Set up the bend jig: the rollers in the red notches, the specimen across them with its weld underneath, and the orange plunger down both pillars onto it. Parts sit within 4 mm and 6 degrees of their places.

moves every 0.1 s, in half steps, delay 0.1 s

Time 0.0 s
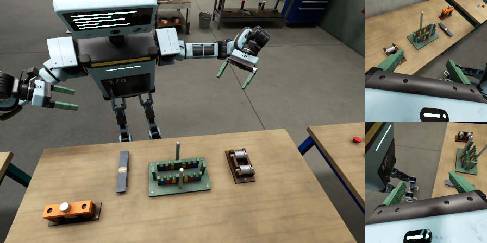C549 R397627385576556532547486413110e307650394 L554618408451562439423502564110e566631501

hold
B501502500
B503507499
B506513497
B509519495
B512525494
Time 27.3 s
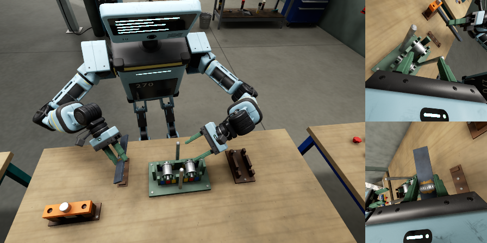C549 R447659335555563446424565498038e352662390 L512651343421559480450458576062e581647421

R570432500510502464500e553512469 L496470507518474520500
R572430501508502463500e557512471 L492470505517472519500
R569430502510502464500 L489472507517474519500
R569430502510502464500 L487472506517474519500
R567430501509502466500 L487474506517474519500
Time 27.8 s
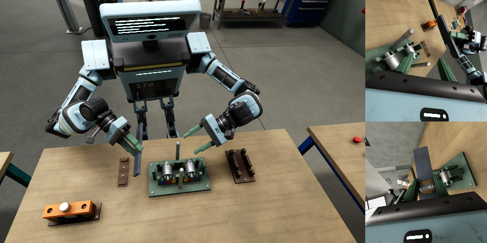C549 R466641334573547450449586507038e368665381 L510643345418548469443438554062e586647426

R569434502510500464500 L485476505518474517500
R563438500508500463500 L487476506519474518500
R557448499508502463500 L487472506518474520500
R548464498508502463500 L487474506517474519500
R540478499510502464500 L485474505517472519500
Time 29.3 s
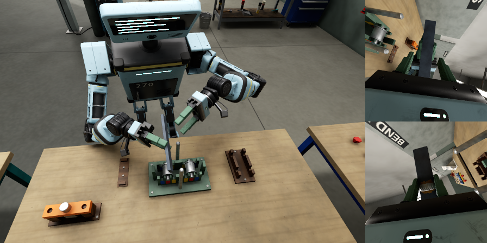C549 R491629332586493450522594524038e397688389 L501623349435532432474405480062e591638431

R500498500
L499498502
L499498502499500502500
hold
L500500500500500500500
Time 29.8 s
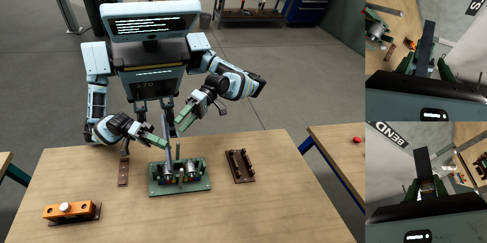C549 R491629332586493450522594524038e397687389 L500622349436532430478405477062e591637430

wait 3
R501496503
hold
hold
R500496500
hold
L498502499
L493504496
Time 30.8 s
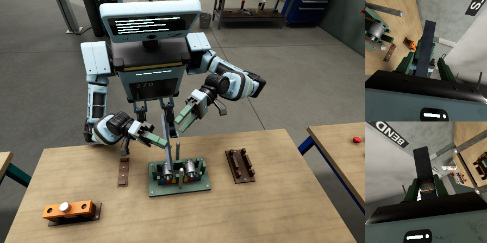C549 R491629332586493450522594524038e397687389 L500622349436532430478405476062e591638430

L488508488
L479510480500498500500
L473514475
L473516472
L474514473
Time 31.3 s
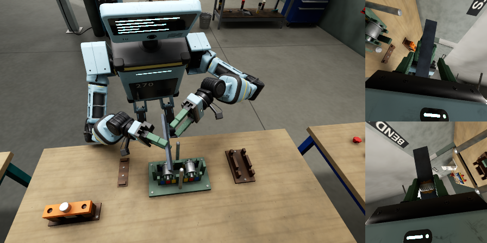C549 R492629332586493450522594524038e397687389 L496625345437532430478405476062e587639425

L476512474
L480510479
L487506487
L494502494502500501460
L497502498502500501460
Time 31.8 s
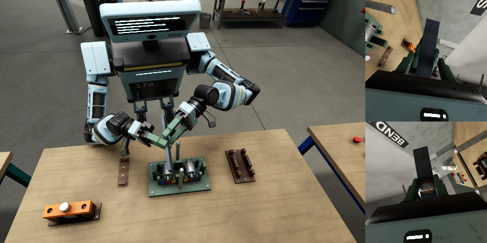C549 R491629332586493450522594524038e397687389 L490628339437532430478405476062e582641420

L498500499500500500460e502494501
L500500500500500500460
L502500501500500500490
L502500501500498500490
L502500501500498500490
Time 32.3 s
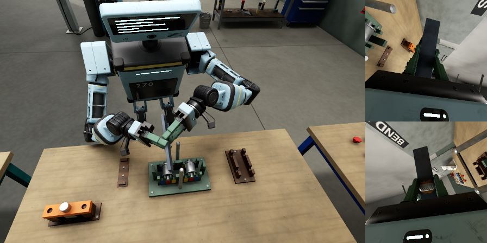C549 R492629332586493450522594524038e397687389 L490628338437533430478405476038e581640420

L500500500500500500500
hold
hold
R499498502500500500512
hold
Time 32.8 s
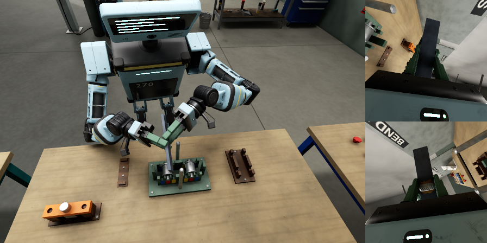C549 R492629332586493450522595524038e397687389 L490628338437532430479405476038e581640420

hold
hold
hold
R495504504
R486502508
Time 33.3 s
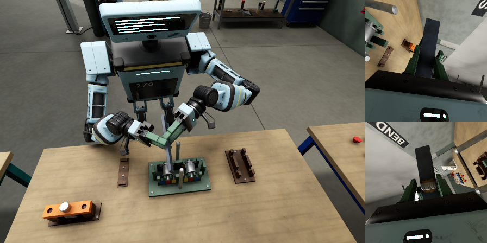C549 R491629332586493450522595524050e397687389 L490629338437533430478406475038e581640420

R472504516 L502496501497502498500
R459506522 L504500498493504496500
R449510523498502503500 L505508496490510494500
R446512521496502507500 L508516495490514489500
R445520509494500515500e429488506 L510518494488518486500
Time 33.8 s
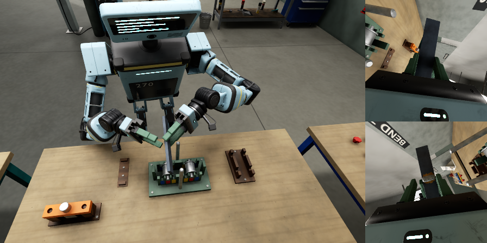C549 R482630337586494450521595523050e390689392 L490630338434533432473406481038e582641420

R446528496493500524500e419474498 L513518494484522484500
R448534485490502529500e423464496 L515516495484524484500
R449540481488502532500 L518514497484524484500
R448544478488502535500 L520510498483526481500
R447542475487502537500 L521504501483528481500
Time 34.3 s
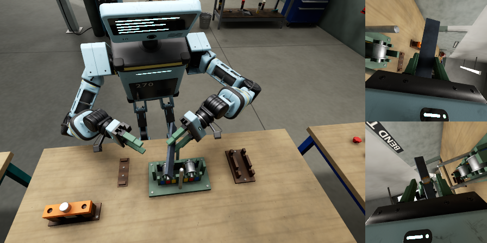C549 R467639335585510448497599515050e370683393 L495636336426536442456410500038e584641422

R447542475487502537500 L521500503484530484500
R447544475487502537500 L521502503485530482500
R446542477487502537500 L520506502483528481500
R444542476488502535500 L517510503482528483500
R444540476488502535500e460464509 L512516503482528483500
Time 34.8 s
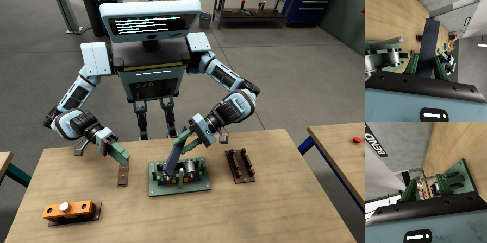C549 R452651328576532444464593504050e355673395 L500637337420542458445421526038e582642421

R444542476488502535500e463466508 L508518502481528482500
R444540476487502537500e469470509 L505524503482528480500
R444540476487502537500e473474510 L504528505481526482500
R445536474487502534500 L502528504481526482500
R444540476487502534500 L502532504481526482500
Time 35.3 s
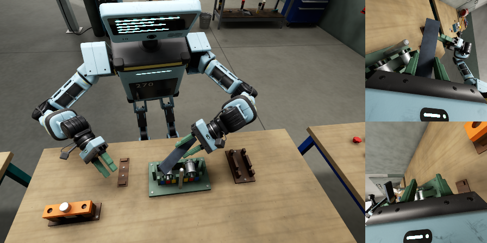C549 R437661322561549438435576495050e346665397 L502644337419551472442438553038e579643418

R443540475487504537500 L501528503481526482500
R443540475487504537500 L502530504481526482500
R443538475488502535500 L503528502482528483500
R444536476488502535500 L503528502482528483500
R443538475487502537500 L503530502481526482500
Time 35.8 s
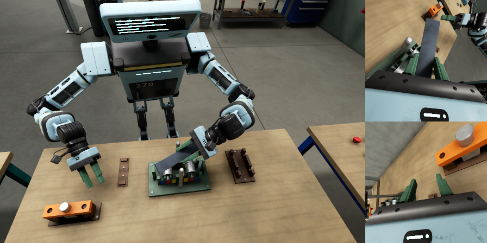C549 R422672315542559431414549490050e342661400 L502653338423562483450459576038e575644415

R443536475486502536500 L503532502481526482500
R443536475486502536500 L502530504482526483500
R443536475487504534500e491492507 L505528503482526483500
R444534476489504533500 L505528503481528482500
R448528478489502531500 L504528500480528483500
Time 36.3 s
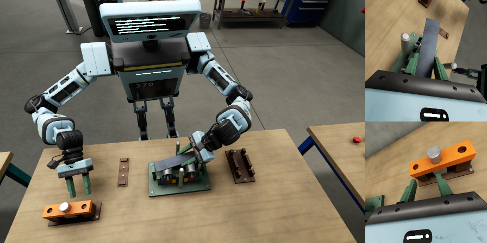C549 R406682308520560423402517488050e339659402 L503662339432572489466482592038e572644412

R463522485490500524500 L504528500481526484500
R477516491495500516500 L504526500484522484500
R489506496498502508500 L503518502488518488500
L502508501492510493500
L502502501497504498500
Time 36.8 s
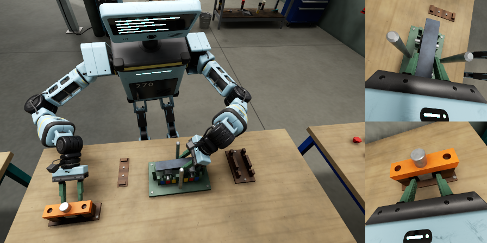C549 R398686305509559420401500489050e338659403 L504669339441580492485499599038e570643411

hold
hold
L500496500500500500500
R500500500 L500498500
R500502496 L500504500
R502508489 L498510499498502499500
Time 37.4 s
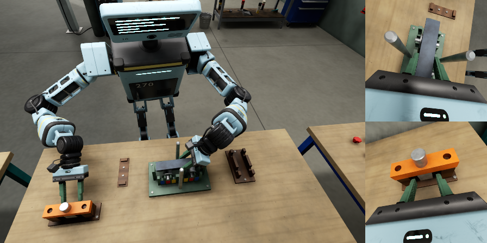C549 R398686305509559420401500489050e339659403 L504670339442581492486500599038e569643411

R503514479 L498512499
R505520468 L499510502500500500500
R508526463 L499508502
R508528463 L499504502
R504520470 L496500500
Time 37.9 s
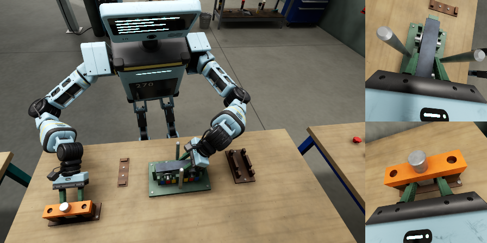C549 R400691298509559420401500489050e343663400 L504674338443581492487501599038e569645411

R501510482498498499460 L491498499
R502504492498498499460 L491500499498500503500
R499504497500500500460 L497502501499500506500
R501502498500500500490 L500506500500500507500
R501502498501500498490 L500506500500500507500
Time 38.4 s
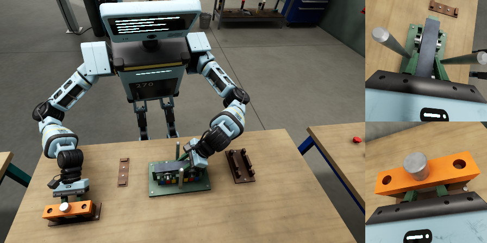C549 R400694294510558419401500488038e346665398 L503675338441580491487501599038e569646411

R501502498501500498490 L502506501499500506500
L502504501
L503502499499500502500
hold
hold
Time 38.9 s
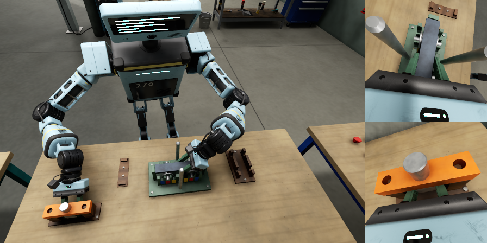C549 R400694294510558419401500488038e346665398 L503677338438578491487501599038e569648412

hold
hold
hold
L503496499
hold
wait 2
